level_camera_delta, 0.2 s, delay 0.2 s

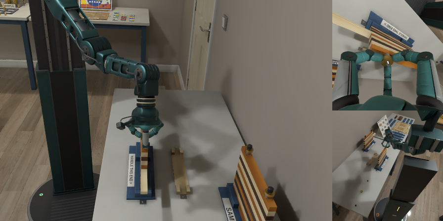R -35 640 902, -2 96 26, -8 -26 96, 23, tips 0 -21 135, 17 10 136, -16 9 136. Base. Camera 864, 3 50 87, 100 -6 0

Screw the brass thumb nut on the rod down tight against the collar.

R503500499500603501484t500506497i491495495m508495494 B500500500
